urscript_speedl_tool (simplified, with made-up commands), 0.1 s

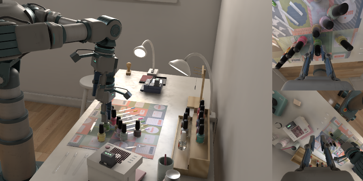R -111 420 924, -15 99 -8, -48 0 88, 18. L -100 622 1126, -1 100 0, -36 0 -93, 21. Base. Camera 684, 2 40 92, 100 -4 0

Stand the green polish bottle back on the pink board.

right: speedl(in_tool([0.000, 0.000, 0.000, 0.00, 0.00, 0.00]), a=5)
right: rq_move(207)
left: speedl(in_tool([0.000, 0.000, 0.000, 0.00, 0.00, 0.00]), a=5)
left: rq_move(165)
set_base([0.000, 0.000, 0.00])
